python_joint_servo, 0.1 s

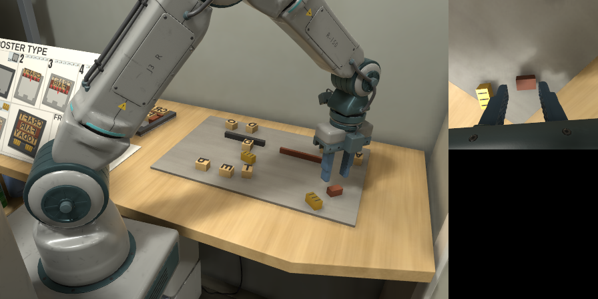R joints 58 32 9 98 -7 51 -84, 388 -410 63, 0 0 -100, 61 -79 0, 39. Torso joints 485. Base. Camera -306 -354 503, 83 24 -51, 28 -96 2
arm.servo_j([1.014, 0.555, 0.161, 1.710, -0.114, 0.885, -1.463])
arm.gripper.move(0.039)
torso.move(0.485)
base.move(0.000, 0.000, 0.000)

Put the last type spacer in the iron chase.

arm.servo_j([1.016, 0.559, 0.157, 1.704, -0.117, 0.884, -1.460])
